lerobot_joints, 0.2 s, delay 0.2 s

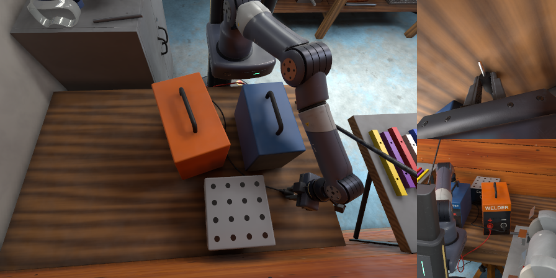R joints -15 84 24 -9 79 -49, 689 127 16, -8 -19 -98, 91 -41 0, 21. Torso joints 402. Base. Camera 752 -207 732, -40 7 -91, 11 99 3
{"j1.pos": -14.6, "j2.pos": 84.0, "j3.pos": 24.4, "j4.pos": -9.5, "j5.pos": 79.2, "j6.pos": -48.6, "grip.pos": 19, "t1.pos": 401.5, "forward.pos": 0.0, "left.pos": 0.0, "turn_left.pos": 0.0}

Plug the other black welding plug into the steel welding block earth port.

{"j1.pos": -14.4, "j2.pos": 82.2, "j3.pos": 25.9, "j4.pos": -9.4, "j5.pos": 79.7, "j6.pos": -48.1, "grip.pos": 0, "t1.pos": 401.6, "forward.pos": 0.0, "left.pos": 0.0, "turn_left.pos": 0.0}
